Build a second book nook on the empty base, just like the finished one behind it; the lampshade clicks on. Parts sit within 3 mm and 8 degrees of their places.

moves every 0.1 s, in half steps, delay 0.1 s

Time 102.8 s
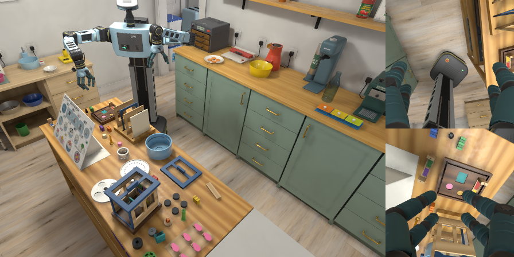C539 R332708620513599494544500590033t519475631i519525631m481525631r481475631e293654692 L449676649500600500412500452111t519566631i519434631m481434631r481566631e504650696

B517524496
B519528495
B522531495
B525534495
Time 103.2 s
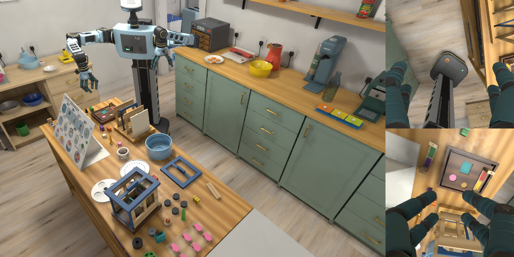C539 R340708612512599494545500589033t519475631i519525631m481525631r481475631e301654685 L458677640500600500412500453111t519566631i519434631m481434631r481566631e511650687

B528538494
B530542494
B532545493
B534548493
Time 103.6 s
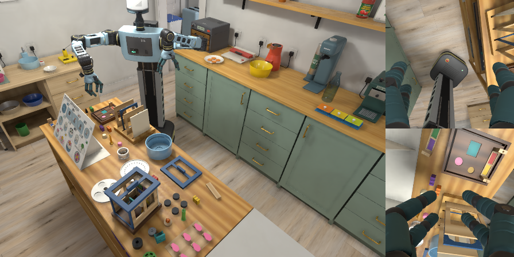C539 R352708600512599494547500588033t519475631i519525631m481525631r481475631e314654674 L470676626500600500411500455111t519566631i519434631m481434631r481566631e524650672

B537550492
B539553492
B540555491
B541558491
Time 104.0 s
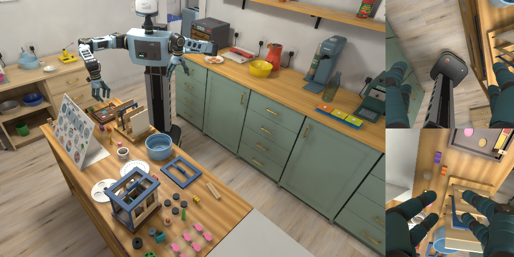C539 R367708584512599493549500587033t519475631i519525631m481525631r481475631e331654658 L486676607500600500410500457111t519566631i519434631m481434631r481566631e541650651

B542559491
B544560491
B545561490
B545562490
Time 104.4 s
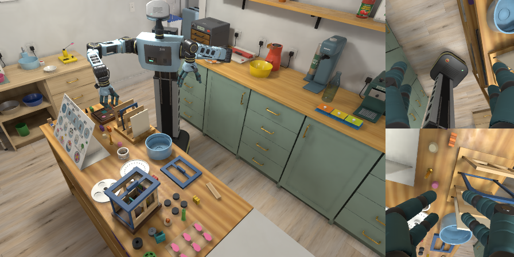C539 R388708561512599493551500586033t519475631i519525631m481525631r481475631e356654634 L507677581500600500409500459111t519566631i519434631m481434631r481566631e566650620

B545563490
B545563490
B545562490
B545561491
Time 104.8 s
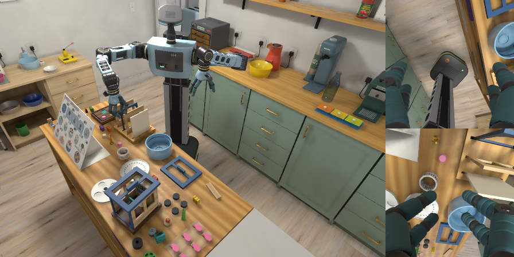C539 R403708542512599493554500584033t519475631i519525631m481525631r481475631e371654619 L523677558500600500408500462111t519566631i519434631m481434631r481566631e581650600

B544561491
B543560491
B542558491
B541556491
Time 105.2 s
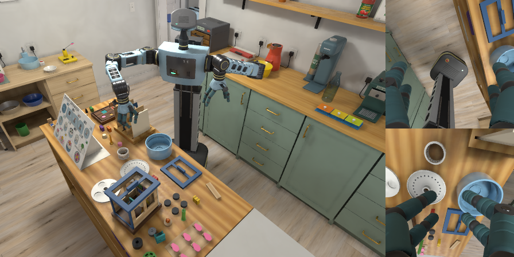C539 R421708520511599493556500583033t519475631i519525631m481525631r481475631e391654598 L541677533500600500407500464111t519566631i519434631m481434631r481566631e600650573

B540555491
B538553492
B536550492
B533546493
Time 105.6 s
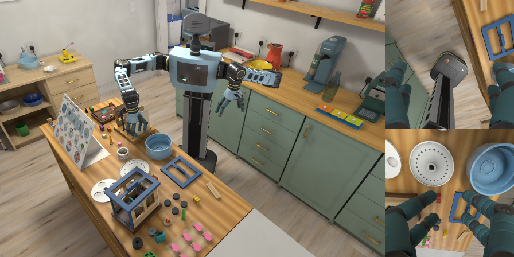C539 R436708500511599492558500581033t519475631i519525631m481525631r481475631e407654578 L556677510500600500406500467111t519566631i519434631m481434631r481566631e616650549

B531543493
B529540494
B527537494
B524533495
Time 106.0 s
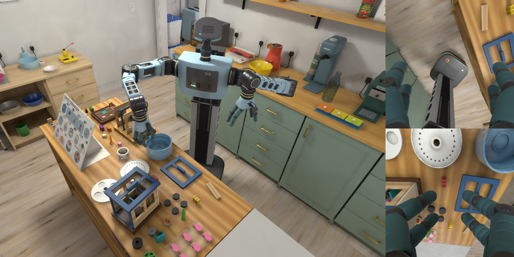C539 R448708484511599492560500580033t519475631i519525631m481525631r481475631e421654563 L568677492500600500405500469111t519566631i519434631m481434631r481566631e629650529

B521529495
B518525496
B515521497
B511517498
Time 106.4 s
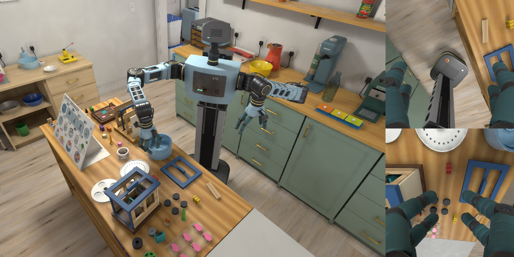C539 R455708473511599492561500579033t519475631i519525631m481525631r481475631e429654552 L576677478500600500405500470111t519566631i519434631m481434631r481566631e637650515

B508512498
B506508499
hold
hold
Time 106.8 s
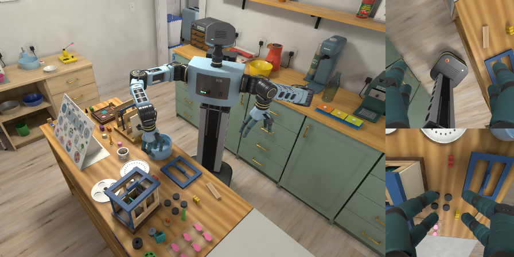C539 R459708468511599492561500579033t519475631i519525631m481525631r481475631e433654547 L580677473500600500404500471111t519566631i519434631m481434631r481566631e641650509

hold
hold
hold
hold
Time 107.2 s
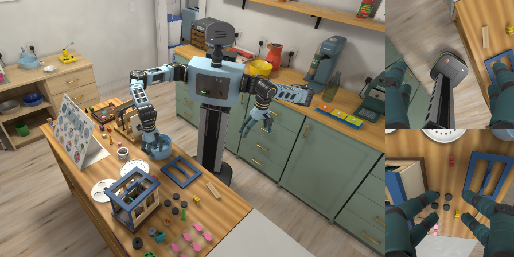C539 R459708468511599492561500579033t519475631i519525631m481525631r481475631e434654547 L579676473500600500404500470111t519566631i519434631m481434631r481566631e641650509

R500520502
R500542504
R501576508
R503602508
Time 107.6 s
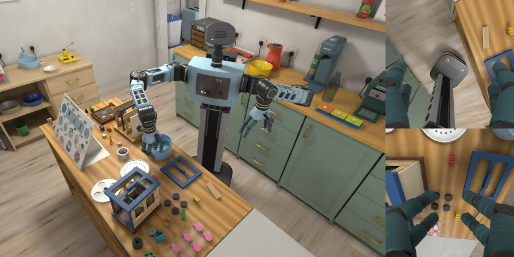C539 R459712468511599492561500579033t519475631i519525631m481525631r481475631e433657547 L580677473500600500404500470111t519566631i519434631m481434631r481566631e641650509

R503624508
R503636508
R503634508
R503626508
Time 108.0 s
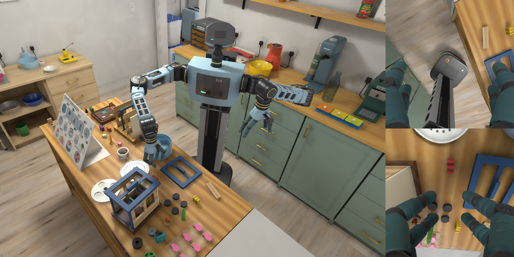C539 R459730468511599492561500579033t519475631i519525631m481525631r481475631e433663546 L579677473500600500404500470111t519566631i519434631m481434631r481566631e641650509

R502602506
R500574504
R500542504
hold
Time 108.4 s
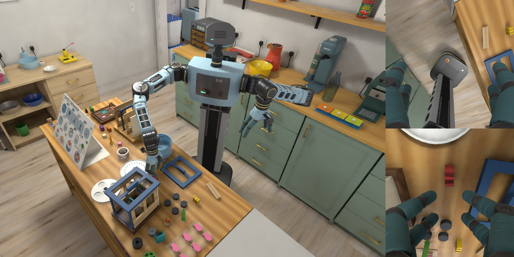C539 R460748469511599492561499579033t519475631i519525631m481525631r481475631e435672545 L579677473500600500404500470111t519566631i519434631m481434631r481566631e641650509

R500506504
hold
hold
hold
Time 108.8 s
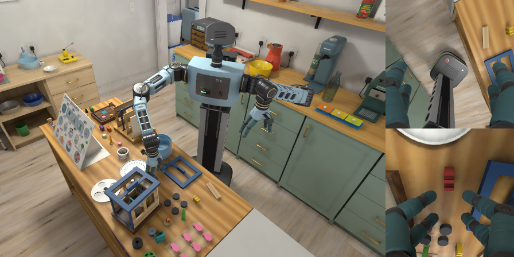C539 R460751469511599492561500579033t519475631i519525631m481525631r481475631e436673545 L580677473500600500404500470111t519566631i519434631m481434631r481566631e641650509

R498518502500502500500
R496538502500504500500
R496554504500506500500
R496556504
R498548504
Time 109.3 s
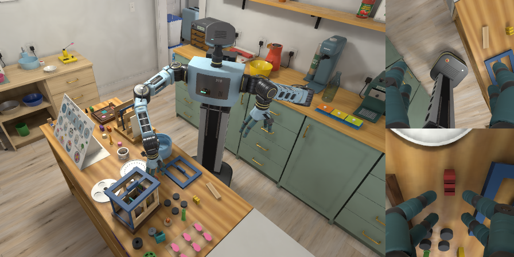C539 R459756469511599492563500578033t519475631i519525631m481525631r481475631e437675544 L580677473500600500404500470111t519566631i519434631m481434631r481566631e641650509

R498536504
R500522502
hold
hold
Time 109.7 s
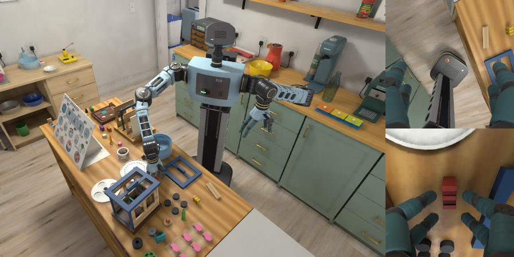C539 R459763469511599492563500577033t519475631i519525631m481525631r481475631e439679544 L580677473500600500404500470111t519566631i519434631m481434631r481566631e641650509

hold
hold
Rt500511500i500493501
hold
Ri500492500
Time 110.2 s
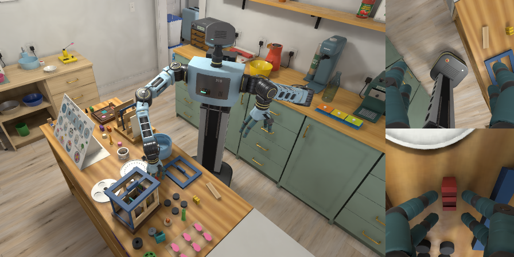C539 R459763469510599492563500577026t519480631i519522632m481525631r481475631e439679543 L580677473500600500404500470111t519566631i519434631m481434631r481566631e641650509

Ri500492499
hold
Rt500502500i500492499
Rt500503500i500491499
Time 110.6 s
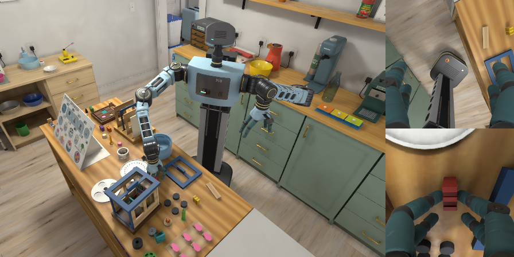C539 R459763469510599492563500577015t519485631i519516632m481525631r481475631e439679543 L580677473500600500404500470111t519566631i519434631m481434631r481566631e641650509

Rt500505500i500490498
Rt500506499i500489497
Rt500508498i500487495
Rt500509497
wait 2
R496476506
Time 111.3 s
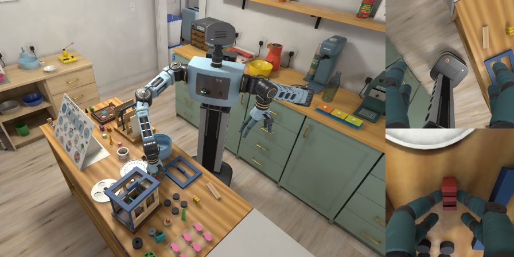C539 R459763469510599492563500577013t519485632i519514632m481525631r481475631e439679543 L580677473500600500404500470111t519566631i519434631m481434631r481566631e641650509

R491450511
R479414517500496500500
R466390526500492502500e454440535
R447378542500486502500e447436544
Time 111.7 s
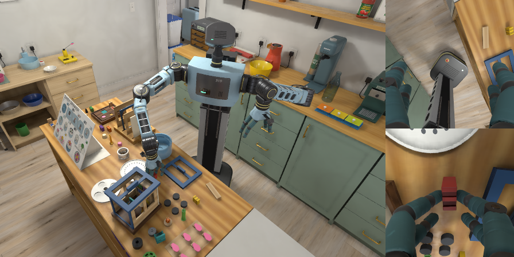C539 R457755471510599492563500578013t519485632i519514632m481525631r481475631e436676545 L580677473500600500404500470111t519566631i519434631m481434631r481566631e641650509

R430378553502480504500
R418382562502472506500
R410386566505466508500
R407390569505462508500
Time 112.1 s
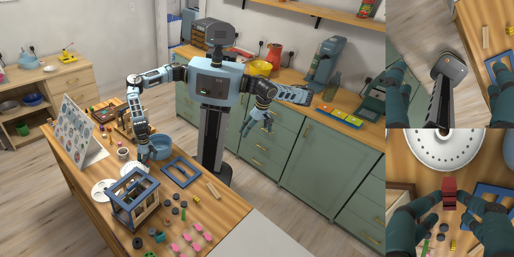C539 R446735479509599492553502585013t519485632i519514632m481525631r481475631e426665555 L579677473500600500404500470111t519566631i519434631m481434631r481566631e641650509

R405394569507460508500
R406398567507464508500
R412406562504470506500
R428422553504478504500
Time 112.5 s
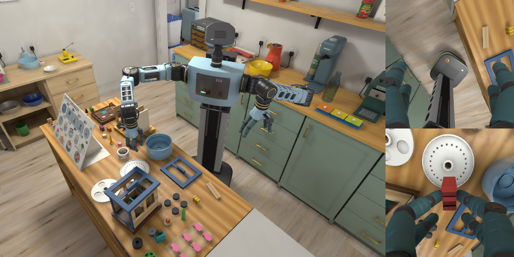C539 R430718490505600496534502594013t519485632i519514632m481525631r481475631e420659567 L579677473500600500404500470111t519566631i519434631m481434631r481566631e641650509

R445442540
R468464524502494502500
hold
R494494504
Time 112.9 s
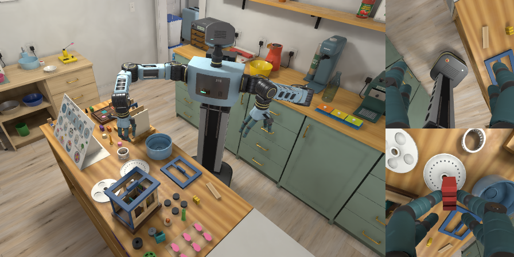C539 R421708496504600498527501596013t519485632i519514632m481525631r481475631e417656574 L579677473500600500404500470111t519566631i519434631m481434631r481566631e641650509

hold
hold
hold
B499499497
B497497487
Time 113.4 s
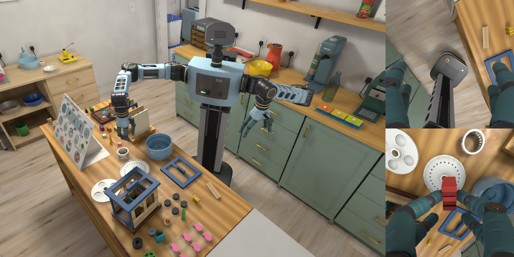C539 R421708496504600498527501596013t519485632i519514632m481525631r481475631e417656574 L579677473500600500404500470111t519566631i519434631m481434631r481566631e641650509

B495494472
B492491457
B489489445
R497500507 B487487436
